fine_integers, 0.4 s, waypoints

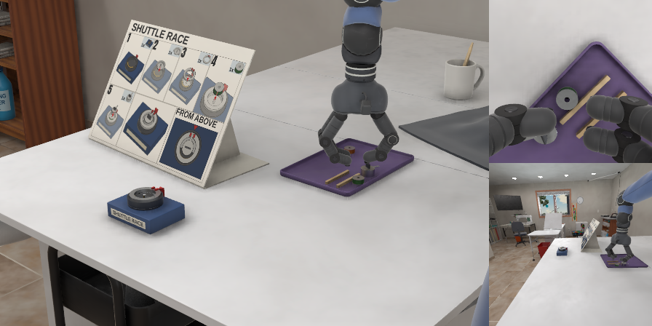R 744 -598 49, 0 0 -100, 79 62 0, 24, tips 0 -24 158, 15 23 160, -15 22 160. Base. Camera -76 735 685, 60 -71 -38, -77 -64 -1
74356,-59767,4947,-13705,-28238,-4,2390,0,-2393,15838,1517,2251,15966,-1517,2243,15958,0,0,0

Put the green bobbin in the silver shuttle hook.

73739,-59837,1230,-13820,-28166,-11,2413,0,-2400,15829,1517,2195,15922,-1517,2188,15919,-3,3,0
